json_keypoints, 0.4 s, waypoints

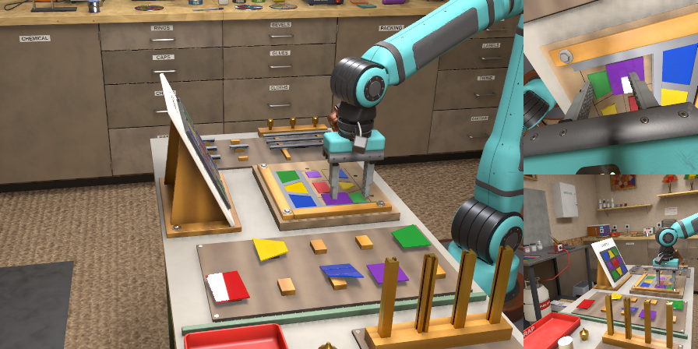R 519 36 19, 1 0 -100, 96 -28 1, 56. Camera 1216 969 571, -43 -80 -41, -89 46 1
{"arm": {"points": [518.3, 35.7, 139.4, 482.5, 46.2, 19.2, 555.4, 25.1, 19.6]}}

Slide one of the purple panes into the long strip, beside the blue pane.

{"arm": {"points": [535.7, 40.0, 135.2, 499.6, 50.7, 15.1, 572.5, 29.6, 15.3]}}
